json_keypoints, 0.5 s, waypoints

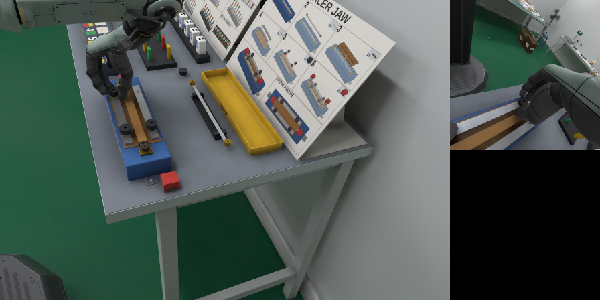R 552 33 875, 0 0 -100, -54 84 0, 25, tips 20 34 148, 30 79 150, 8 79 150, -13 49 79. Base. Camera 375 -690 1361, 42 60 -68, 86 -51 7
{"arm": {"points": [552.5, 32.9, 994.7, 564.3, 13.7, 874.7, 539.9, 51.9, 874.7], "thumb": [19.7, 34.2, 148.2], "index": [30.5, 78.6, 149.7], "middle": [8.3, 78.7, 149.7], "ring": [-13.3, 48.7, 78.8]}, "base": [0.0, 0.0, 0.000]}

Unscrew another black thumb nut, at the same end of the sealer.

{"arm": {"points": [549.9, 32.8, 994.7, 543.4, 11.0, 874.7, 556.2, 54.8, 874.7], "thumb": [20.0, 34.8, 148.2], "index": [30.8, 78.4, 149.7], "middle": [8.4, 78.8, 149.6], "ring": [-13.3, 48.7, 78.6]}, "base": [-0.2, 0.0, 0.000]}
